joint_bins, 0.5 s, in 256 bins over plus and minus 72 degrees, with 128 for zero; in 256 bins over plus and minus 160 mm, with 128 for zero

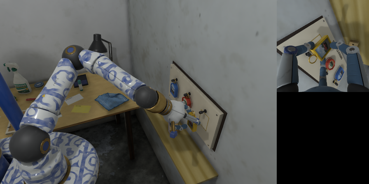R joints -76 66 -90 122 -64 -59 -18, 602 144 231, 70 19 -69, -57 73 -38, 51, tips 0 -35 146, 27 15 145, -30 18 147. Torso joints 510. Base. Camera 395 -403 820, 1 79 -62, 100 -5 -4

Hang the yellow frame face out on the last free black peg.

131 128 130 124 126 127 128 65 128 128 128 128 128 128 128 128 128 128 128 128 128
